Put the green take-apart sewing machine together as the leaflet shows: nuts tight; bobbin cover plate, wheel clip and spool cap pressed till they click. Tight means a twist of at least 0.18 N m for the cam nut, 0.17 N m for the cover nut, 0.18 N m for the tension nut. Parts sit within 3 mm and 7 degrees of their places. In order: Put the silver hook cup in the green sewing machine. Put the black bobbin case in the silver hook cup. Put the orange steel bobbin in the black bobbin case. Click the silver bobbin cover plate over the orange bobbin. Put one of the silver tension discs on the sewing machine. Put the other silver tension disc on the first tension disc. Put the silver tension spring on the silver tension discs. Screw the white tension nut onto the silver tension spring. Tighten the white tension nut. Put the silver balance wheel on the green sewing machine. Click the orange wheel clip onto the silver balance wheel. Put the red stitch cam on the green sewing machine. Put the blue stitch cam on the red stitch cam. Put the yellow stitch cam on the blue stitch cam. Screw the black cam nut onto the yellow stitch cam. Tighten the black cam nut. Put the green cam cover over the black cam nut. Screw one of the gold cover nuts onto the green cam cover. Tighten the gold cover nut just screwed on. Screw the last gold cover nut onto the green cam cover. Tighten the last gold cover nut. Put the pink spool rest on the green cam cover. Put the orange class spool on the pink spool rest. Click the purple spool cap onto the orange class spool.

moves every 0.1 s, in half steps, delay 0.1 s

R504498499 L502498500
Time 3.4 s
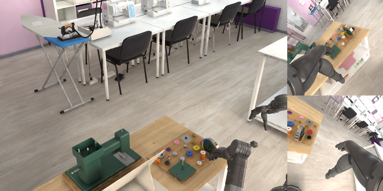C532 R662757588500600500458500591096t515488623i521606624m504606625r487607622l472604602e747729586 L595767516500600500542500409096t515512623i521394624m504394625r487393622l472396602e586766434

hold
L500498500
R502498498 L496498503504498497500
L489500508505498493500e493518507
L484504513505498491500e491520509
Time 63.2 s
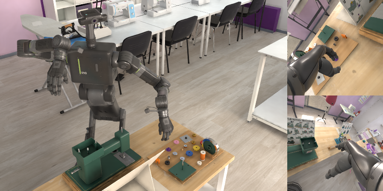C532 R398687574500600500484500401096t515488623i521606624m504606625r487607622l472604602e335662638 L530797610490598519462479590030t515475624i524431625m506431625r490460566l478461559e530757700

L610506503474506488500
L605514500480504491500
L597524499489504494500
L576536496493502495500
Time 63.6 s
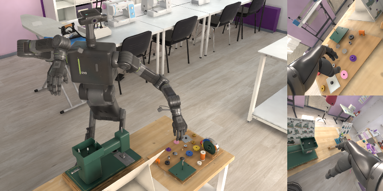C532 R397687574500600500484500401096t515488623i521606624m504606625r487607622l472604602e335662638 L553799610498600503466497594030t515475624i524431625m506431625r490460566l478461559e529755707

L552546496
L524546498
L508538501
L498522500
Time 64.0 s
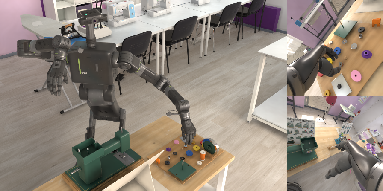C532 R398687574500600500484500401096t515488623i521606624m504606625r487607622l472604602e335662638 L565806609500600500467500594030t515475624i524431625m506431625r490460566l478461559e530755705

hold
hold
hold
hold
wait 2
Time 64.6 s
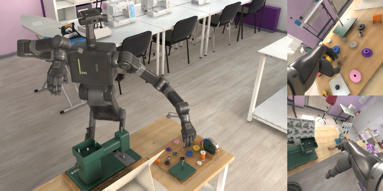C532 R398687574500600500484500401096t515488623i521606624m504606625r487607622l472604602e335662638 L565810609500600500466500594030t515475624i524431625m506431625r490460566l478461559e529757705

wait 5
L498506498
L498516498
L498520498
L498516500
L498508500500500500500
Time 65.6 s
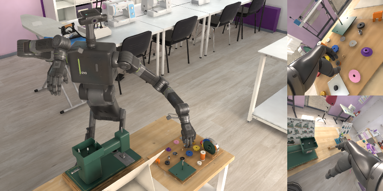C532 R397687574500600500484500401096t515488623i521606624m504606625r487607622l472604602e335662638 L565813609500600500467500594030t515475624i524431625m506431625r490460566l478461559e529757704

hold
hold
hold
Lt500495500i500505500m500505500
Lt500490500i500511500
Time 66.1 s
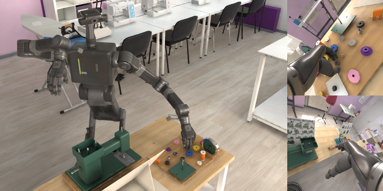C532 R397687574500600500484500401096t515488623i521606624m504606625r487607622l472604602e335662638 L565815609500600500467500594030t515475624i524431625m506431625r490460566l478461559e529758704

Li500508500m500506500
L498498500t500497500i500506500m500506500
Lt500502500i500501500m500506500
Lt500497499i499503499m500501499
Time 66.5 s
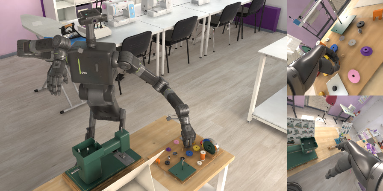C532 R397687574500600500484500401096t515488623i521606624m504606625r487607622l472604602e335662638 L565815609500600500467500594015t515468624i524439626m506438626r490460566l478461559e529758704

Lt501491497i499505498m500501498r500500497l500500498
Lt501492498i499503499m500499499l501500497
Lt501493498m500501499r500500497
Lt501493498i499504499m500503499r500500497l501499498
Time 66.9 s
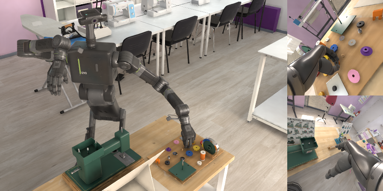C532 R398687574500600500484500401096t515488623i521606624m504606625r487607622l472604602e335662638 L565815609500600500467500594013t515467624i524440625m506437625r490460563l479461557e529758704

Lt501492498r500500497l501500498
Li499506498m500504499l500500498
Lt501491498r500500497l500500498
L498494500l500500498
